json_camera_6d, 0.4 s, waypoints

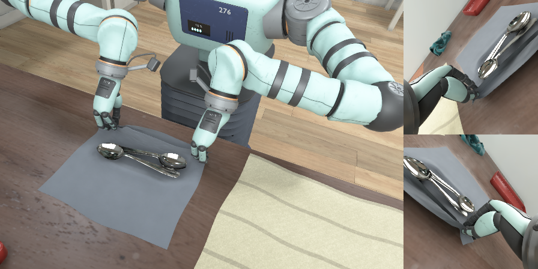R -201 -22 689, -5 62 78, -38 72 -59, 0, tips 12 29 105, 16 41 105, 5 41 106. L 0 44 648, -4 63 78, 38 -71 59, 0, tips 14 -33 104, 18 -44 105, 3 -39 105. Base. Camera 519, 9 -71 -70
{"right": {"position": [-0.201, -0.022, 0.689], "rotation": [0.923, 0.326, -0.203, -0.381, 0.715, -0.586], "gripper": 0.000, "thumb": [0.012, 0.029, 0.105], "index": [0.016, 0.041, 0.105], "middle": [0.005, 0.041, 0.106]}, "left": {"position": [0.000, 0.044, 0.648], "rotation": [-0.924, -0.321, 0.206, 0.379, -0.711, 0.592], "gripper": 0.000, "thumb": [0.014, -0.033, 0.104], "index": [0.018, -0.044, 0.105], "middle": [0.003, -0.039, 0.105]}, "base": [0.000, 0.000, 0.000]}

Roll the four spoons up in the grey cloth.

{"right": {"position": [-0.204, -0.022, 0.678], "rotation": [0.923, 0.327, -0.202, -0.384, 0.758, -0.527], "gripper": 0.000, "thumb": [0.014, 0.050, 0.098], "index": [0.016, 0.030, 0.101], "middle": [0.004, 0.035, 0.103]}, "left": {"position": [-0.001, 0.043, 0.638], "rotation": [-0.925, -0.320, 0.207, 0.381, -0.757, 0.532], "gripper": 0.000, "thumb": [0.014, -0.050, 0.097], "index": [0.017, -0.035, 0.101], "middle": [0.004, -0.035, 0.102]}, "base": [0.000, 0.000, 0.000]}
